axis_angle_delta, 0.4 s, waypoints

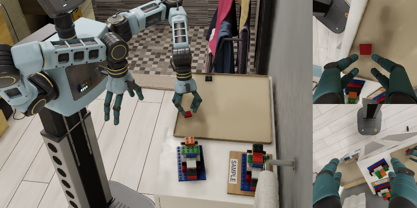R 338 -84 285, 0 0 -100, 0 100 0, 112, tips 19 -66 131, 19 66 131, -19 66 131, -19 -66 131. L 380 229 51, 18 -18 -97, 69 73 -1, 29, tips 19 23 131, 19 -22 131, -19 -22 131, -19 22 131. Base. Camera 984 -759 1062, -47 61 -64, 83 55 -8

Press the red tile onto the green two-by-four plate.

right position: 0.0 0.0 0.0; rotation: 0.68 -0.73 -0.01 0.1
left position: 0.2 0.0 -2.3; rotation: 0.01 -0.55 0.84 0.7; gripper: 1.8; thumb: 0.0 -0.5 0.0; index: 0.0 0.5 0.0; middle: 0.0 0.4 0.0; ring: 0.0 -0.4 0.0
base: 0.0 0.0 0.0
